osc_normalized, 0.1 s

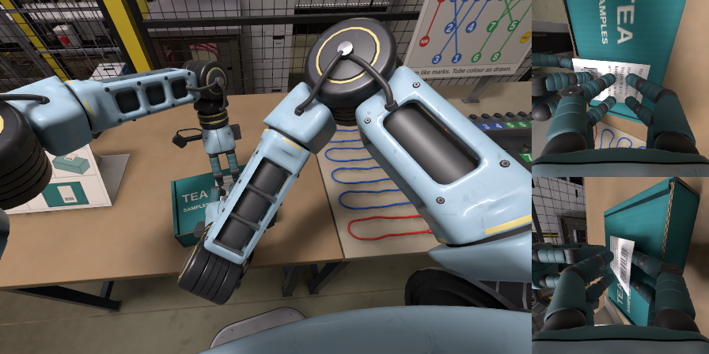R 395 -19 114, 80 -22 -55, -57 -1 -82, 17, tips 19 -16 131, 19 18 131, -19 16 131, -19 -16 131. L 461 -20 117, -33 0 -94, 94 0 -33, 12, tips 19 14 131, 19 -14 131, -19 -14 131, -19 15 131. Base. Camera 124 -20 564, 56 -16 -81, -28 -96 0

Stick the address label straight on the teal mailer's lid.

[-0.005, 0.000, 0.004, 0.000, 0.000, 0.000, 0.68, 0.000, 0.000, 0.000, 0.000, 0.000, 0.000, 0.000, 0.000, 0.000, 0.000, 0.000, 0.000, 0.000, 0.000, 0.000, 0.000, 0.000, 0.000, 0.77, 0.000, 0.000, 0.000, 0.000, 0.000, 0.000, 0.000, 0.000, 0.000, 0.000, 0.000, 0.000, 0.000, 0.000, 0.000]
